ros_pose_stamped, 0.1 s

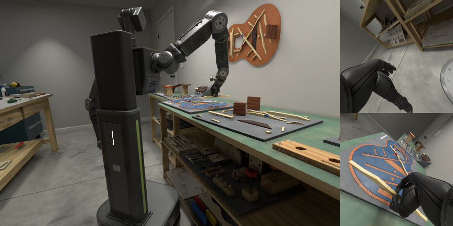R 416 -389 872, -1 -2 -100, 80 59 -2, 0, tips 15 30 90, 16 47 91, 6 37 54, -8 36 48, -18 35 44. L 128 288 436, 6 5 -100, -98 -21 -7, 81, tips 13 10 103, 18 -89 104, 3 -90 105, -11 -90 102, -24 -88 86. Base. Camera -769 -599 1035, 88 41 -22, 41 -91 -5
right_pose: {position: {x: 0.4163, y: -0.3886, z: 0.8725}, orientation: {x: 0.450, y: 0.893, z: -0.012, w: 0.002}}
right_gripper: {position: 0.0000}
right_thumb: {thumb_x: 0.0146, thumb_y: 0.0298, thumb_z: 0.0898}
right_index: {index_x: 0.0161, index_y: 0.0466, index_z: 0.0914}
right_middle: {middle_x: 0.0056, middle_y: 0.0370, middle_z: 0.0542}
right_ring: {ring_x: -0.0084, ring_y: 0.0355, ring_z: 0.0485}
right_little: {little_x: -0.0183, little_y: 0.0350, little_z: 0.0435}
left_pose: {position: {x: 0.1281, y: 0.2884, z: 0.4359}, orientation: {x: -0.776, y: 0.629, z: -0.008, w: 0.037}}
left_gripper: {position: 0.0806}
left_thumb: {thumb_x: 0.0127, thumb_y: 0.0104, thumb_z: 0.1033}
left_index: {index_x: 0.0177, index_y: -0.0891, index_z: 0.1042}
left_middle: {middle_x: 0.0034, middle_y: -0.0896, middle_z: 0.1052}
left_ring: {ring_x: -0.0105, ring_y: -0.0901, ring_z: 0.1021}
left_little: {little_x: -0.0237, little_y: -0.0879, little_z: 0.0857}
base: {forward: 0.0000, left: 0.0000, turn_left: 0.000}

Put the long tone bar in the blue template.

right_pose: {position: {x: 0.4704, y: -0.3271, z: 0.8667}, orientation: {x: 0.326, y: 0.946, z: -0.002, w: 0.004}}
right_thumb: {thumb_x: 0.0153, thumb_y: 0.0331, thumb_z: 0.0882}
right_index: {index_x: 0.0165, index_y: 0.0436, index_z: 0.0897}
right_middle: {middle_x: 0.0056, middle_y: 0.0370, middle_z: 0.0549}
right_ring: {ring_x: -0.0085, ring_y: 0.0348, ring_z: 0.0492}
right_little: {little_x: -0.0180, little_y: 0.0351, little_z: 0.0434}
left_pose: {position: {x: 0.1280, y: 0.2884, z: 0.4358}, orientation: {x: -0.776, y: 0.629, z: -0.008, w: 0.036}}
base: {forward: 0.0001, left: 0.0000, turn_left: 0.000}
